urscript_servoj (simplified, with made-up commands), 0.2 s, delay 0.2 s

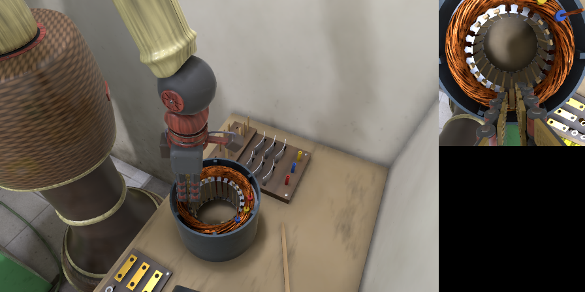R joints 48 21 51 86 -6 28 154, 350 -368 155, -10 4 -99, -29 -96 0, 11. Torso joints 391. Camera 335 -710 684, 16 63 -76, 96 -29 -4
servoj([0.8396, 0.3664, 0.8866, 1.4946, -0.1032, 0.4829, 2.6853])
rq_move(233)
set_torso([0.391])

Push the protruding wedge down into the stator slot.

servoj([0.8408, 0.3176, 0.8719, 1.5229, -0.0904, 0.5094, 2.6708])
rq_move(255)
